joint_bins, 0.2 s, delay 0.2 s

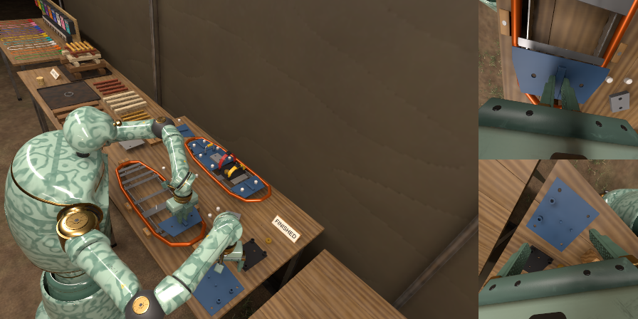R joints 102 66 -75 102 -134 128 96, 511 -372 934, 0 0 -100, -96 27 0, 110. L joints 117 -9 -96 84 134 -101 55, 430 -120 906, -1 0 -100, 92 39 0, 13. Torso joints 202. Base. Camera 283 -866 1829, 33 71 -62, 94 -33 12

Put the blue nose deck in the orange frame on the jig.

128 128 128 128 128 128 128 255 128 135 127 139 125 131 131 1 128 128 128 128
